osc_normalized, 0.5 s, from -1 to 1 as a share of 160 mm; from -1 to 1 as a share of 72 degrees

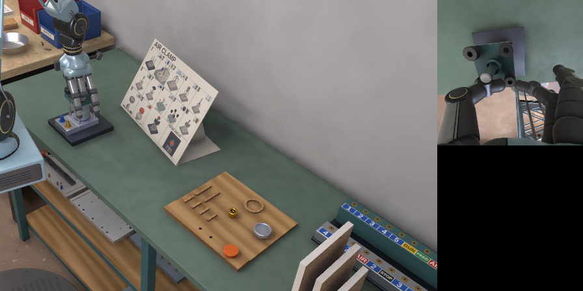R 401 277 163, 0 1 -100, 2 -100 -1, 16, tips 0 -21 159, 30 95 176, 0 19 160, -30 95 176. Camera -99 -1224 1187, 48 63 -61, 84 -54 10

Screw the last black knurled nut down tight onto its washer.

[0.004, 0.003, 0.000, -0.004, -0.001, 0.372, 0.73, 0.000, -0.068, 0.028, 0.000, 0.013, -0.008, 0.000, 0.092, 0.040, 0.000, 0.006, -0.006]
